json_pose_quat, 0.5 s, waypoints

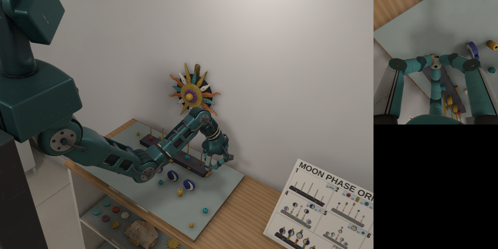R 561 -238 109, 0 0 -100, -51 86 0, 14, tips 0 -16 151, 14 8 151, -13 8 152. Base. Camera -302 -552 952, 72 37 -58, 50 -86 8
{"arm": {"position": [0.561, -0.238, 0.109], "rotation": [0.002, -0.266, 0.964, 0.000], "gripper": 0.014, "thumb": [0.000, -0.016, 0.151], "index": [0.014, 0.008, 0.151], "middle": [-0.013, 0.008, 0.152]}, "base": [0.000, 0.000, 0.000]}

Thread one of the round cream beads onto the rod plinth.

{"arm": {"position": [0.602, -0.174, 0.143], "rotation": [0.001, -0.266, 0.964, 0.001], "gripper": 0.000, "thumb": [0.000, -0.006, 0.146], "index": [0.000, -0.001, 0.143], "middle": [0.002, -0.001, 0.143]}}
